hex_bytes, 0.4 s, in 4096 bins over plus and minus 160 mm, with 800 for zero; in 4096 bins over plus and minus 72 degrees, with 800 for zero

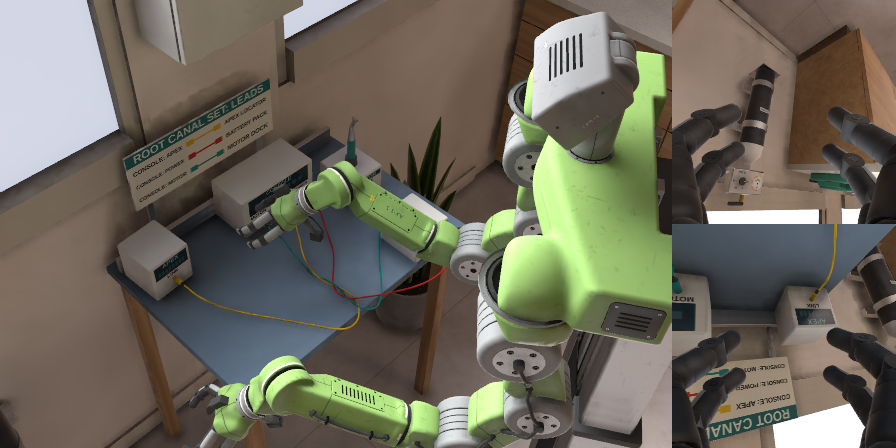R -167 1243 1172, -72 67 19, -39 -15 -91, 70, tips 19 -43 145, 18 43 145, -18 43 145, -18 -43 145. L -243 1303 719, -66 74 10, -4 9 -99, 70, tips 19 43 145, 18 -43 145, -18 -43 146, -18 43 145. Base. Camera 1445, 0 73 69, 100 0 0

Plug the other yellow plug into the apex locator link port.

7FE7FD80B8008008007208008008008008008008008008008008008007FF7FE8078008008007158008008008008008008008008008008008002FB813800
